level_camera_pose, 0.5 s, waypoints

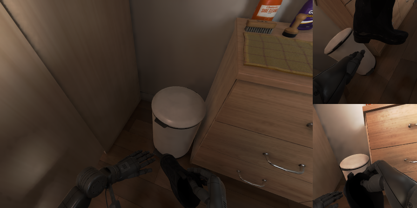R 112 483 119, -49 62 61, 63 -23 74, 0, tips 15 41 124, 23 54 125, 3 52 125, -12 49 122, -28 50 110. L -88 656 163, 12 99 5, -76 12 -64, 29, tips 56 -104 74, 27 -144 97, 4 -153 102, -17 -145 97, -39 -122 86. Base. Head 0 18. Camera 901, 0 75 66, 100 0 0
R528621280451562561563477574000t500500500i500500500m500500500r500500500l500500500 L478664291512599505424512436029t500500500i500500500m500500500r500500500l500500500 B500500500 E500500

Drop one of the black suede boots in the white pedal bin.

R528620280451561561563477574000t504540476i496481491m502489494r500497498 L476662316527596510412528462030t500500501l500500499
